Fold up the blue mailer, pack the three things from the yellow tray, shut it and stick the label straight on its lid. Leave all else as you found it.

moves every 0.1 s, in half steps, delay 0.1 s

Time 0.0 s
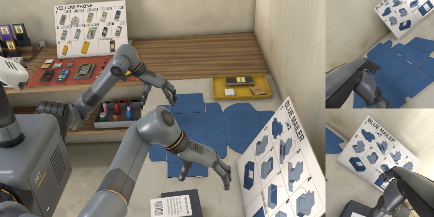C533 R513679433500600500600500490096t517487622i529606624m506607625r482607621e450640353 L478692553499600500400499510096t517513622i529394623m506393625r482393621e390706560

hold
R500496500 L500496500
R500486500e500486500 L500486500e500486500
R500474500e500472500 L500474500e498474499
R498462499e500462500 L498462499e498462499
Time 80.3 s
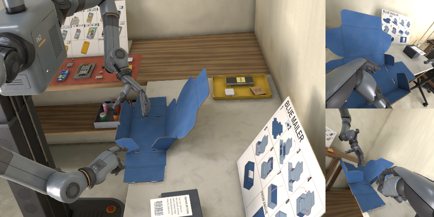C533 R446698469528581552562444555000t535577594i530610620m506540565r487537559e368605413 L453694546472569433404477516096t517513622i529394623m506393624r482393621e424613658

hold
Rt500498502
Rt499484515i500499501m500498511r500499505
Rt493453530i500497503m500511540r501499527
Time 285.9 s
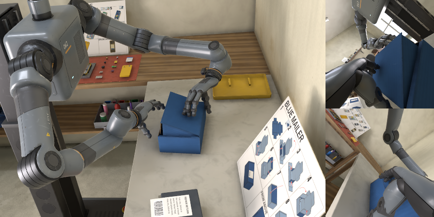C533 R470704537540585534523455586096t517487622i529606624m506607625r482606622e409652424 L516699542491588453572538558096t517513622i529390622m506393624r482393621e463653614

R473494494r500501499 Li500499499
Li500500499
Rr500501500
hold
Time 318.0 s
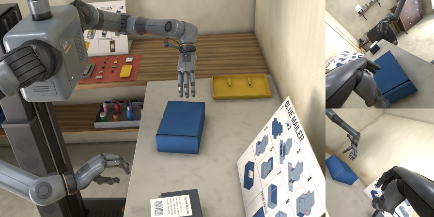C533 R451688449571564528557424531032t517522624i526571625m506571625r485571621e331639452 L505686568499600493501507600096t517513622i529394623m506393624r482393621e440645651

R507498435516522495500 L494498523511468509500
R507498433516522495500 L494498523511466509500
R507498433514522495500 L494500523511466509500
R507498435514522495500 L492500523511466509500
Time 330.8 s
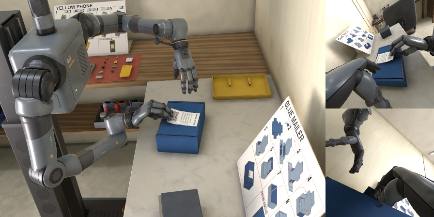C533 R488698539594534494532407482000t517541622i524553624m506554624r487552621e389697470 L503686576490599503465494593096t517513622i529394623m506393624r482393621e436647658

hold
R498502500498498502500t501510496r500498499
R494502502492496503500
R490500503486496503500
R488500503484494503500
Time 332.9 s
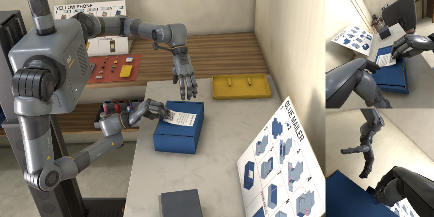C533 R485698540593537494537407502000t517541622i524554624m506552623r487551620e387696465 L501689568490599504466493594096t517513622i529394623m506393624r482393621e439650655

L485528431503502492500
L489526439505502486500
L493524454503500486500
L496524470501500490500
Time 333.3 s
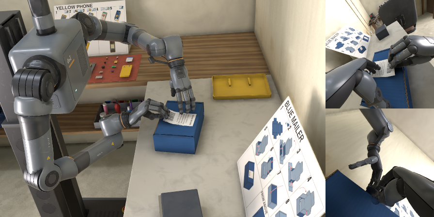C533 R485698540593537494537407501000t517541622i524554624m506552623r487551620e387696465 L499696553496600507467492594096t517513622i529394623m506393624r482393621e445657648

L497524486
L500522498
L498518502m500499500
Lm500498501
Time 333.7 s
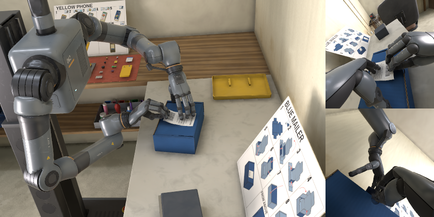C533 R485698540593537494537407502000t517541622i524554624m506553623r487551620e387696465 L499699551501600506467495594096t517513622i529394623m506394624r482393621e445660646

R500500500
Lm500498501
hold
Lm500497501
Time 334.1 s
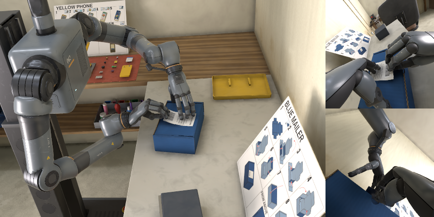C533 R485698540593537494537407502000t517541622i524554624m506553623r487551620e387696465 L499699551501600505466496594096t517513622i529394623m506394624r482393621e444660646

Rt501508498i499494498m500498500
R500498500t500503499i500498499m500499500
R500496500t500499500i500501500m500501500 Lm500496501
R502494500i500501500r500502500
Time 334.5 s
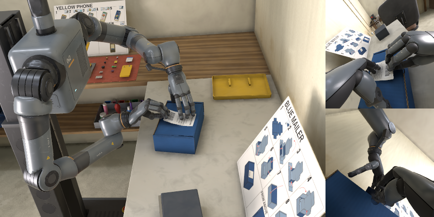C533 R484698540593537494537407502000t517540623i524554624m506553624r487551620e387696465 L499699551502600505466496594096t517513622i529394623m506394625r482393621e444660646

R502494500500500502500t500498500i500502500m500502500r500503500
R502494500t500498500i500503500m500503500r500503500 Lm500495500
R502494498500500502500i500502500
R500492498502500504500t501493499i501508500m500508500r499509501
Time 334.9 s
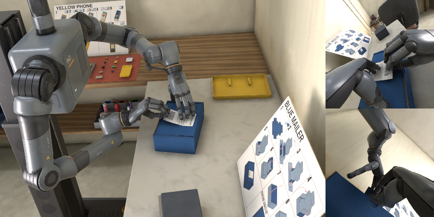C533 R485697540592538494538407502003t516537623i524557624m506556623r487554620e387696465 L499699551502600505466496594096t517513622i529394623m506394625r482393621e444660646

R500490498502500506500t501486500i501512501m500512501r499512501 Lm500494499
R498490500501500508500t500486499m500511501r499513501
R496490500501500508500t500489499
R490492501t500493499i500502500
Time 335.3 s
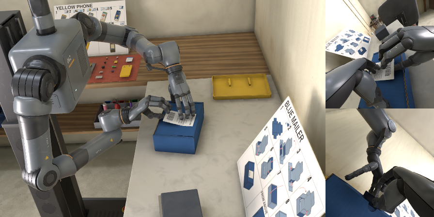C533 R485695540591542495542409501028t517523623i525568625m506568624r486567621e385696465 L499699551501600505467496594096t517513622i529394623m506393624r482393621e444660646

R484494503t500496500m500501500
R484496503
R484496503t500501500 L500512504506498504500
R484498503500500502500t500504500 Lm500500501
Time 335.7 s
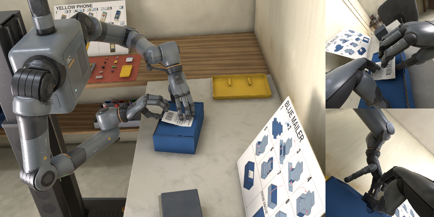C533 R483694540590543495543410501034t517518623i526569625m506569624r485569621e384696466 L499699550501600505467496594096t517513622i529394623m506389624r482393621e444660646

R490500503t500505501 L502512502m500501501
R492500501502500502500t500505501 Lm500503501
R492498501 Lm500503501
R490498501500500502500 Lm500504501
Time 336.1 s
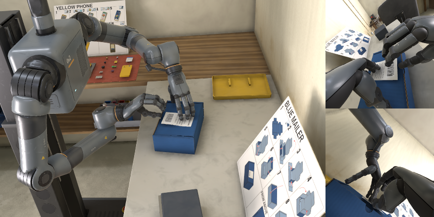C533 R480693541590544495544410500029t517523624i526569625m506569624r485569621e381695466 L499699550502600505467496594096t517513622i529394623m506389624r482393621e444660646

R492498503 Lm500504502
R496500502 Lm500505502
hold
Lm500506502
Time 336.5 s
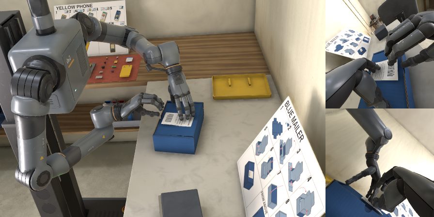C533 R478693541590544495544410500028t517524624i526569625m506569624r485569621e380695466 L499699550502600505467496594096t517513622i529394623m506390624r482393621e444660646

hold
Lm500507502
hold
Lm500508502
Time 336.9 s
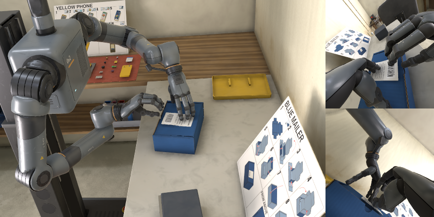C533 R478693541590544495544410500028t517524624i526569625m506569624r485569621e380695466 L499699550502600505467496594096t517513622i529394623m506390624r482393621e444660646

R504502500
Lm500508502
Lm500509502
hold
Lm500510503
